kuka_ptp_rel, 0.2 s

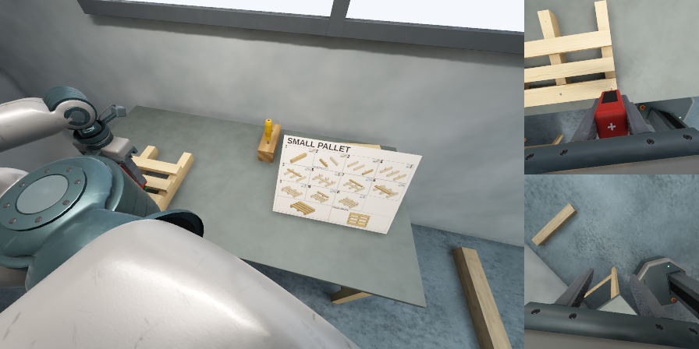R joints 109 89 -107 117 -89 91 -39, 422 -545 278, 0 0 -100, -91 40 0, 76. L joints 92 130 -102 136 81 -84 32, 155 578 211, 0 1 -100, 41 -91 -1, 42. Torso joints 772. Base. Head 37 54. Camera 108 40 728, 47 36 -81, 61 -80 0

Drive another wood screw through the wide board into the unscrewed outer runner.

R: PTP_REL {A1 1.22, A2 -0.20, A3 1.51, A4 -4.36, A5 1.13, A6 2.53, A7 -4.89}
L: PTP_REL {A1 -0.33, A2 -2.16, A3 5.06, A4 0.83, A5 3.52, A6 -3.23, A7 2.56}
L: GRIP(31.9)
